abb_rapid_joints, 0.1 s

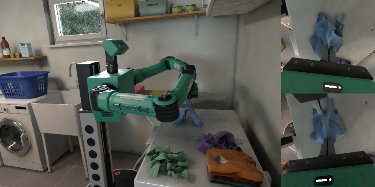R joints 91 24 -79 103 -84 85 -11, 535 14 145, 1 28 -96, 100 0 1, 2. L joints 108 41 -100 110 109 -74 -23, 534 109 143, 0 -25 -97, 100 1 0, 2. Torso joints 555. Base. Camera 538 -1163 551, -24 93 -26, 97 24 -6
T_ROB_R: MoveAbsJ [90.8,24.5,-78.6,103.4,-84.1,84.8,-10.6], vmax, fine, tool0;
T_ROB_R: g_MoveTo 1.9;
T_ROB_L: MoveAbsJ [108.3,40.7,-100.2,110.0,109.1,-73.6,-22.5], vmax, fine, tool0;
T_ROB_L: g_MoveTo 2.4;
Set_torso [554.9];
Set_base [0.0,0.0,0.0];

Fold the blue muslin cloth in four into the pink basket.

T_ROB_R: MoveAbsJ [92.7,24.2,-77.3,102.5,-82.0,86.7,-10.6], vmax, fine, tool0;
T_ROB_L: MoveAbsJ [110.3,40.6,-99.1,109.0,111.6,-75.8,-23.3], vmax, fine, tool0;
T_ROB_L: g_MoveTo 1.0;
Set_base [0.0,-0.1,0.0];
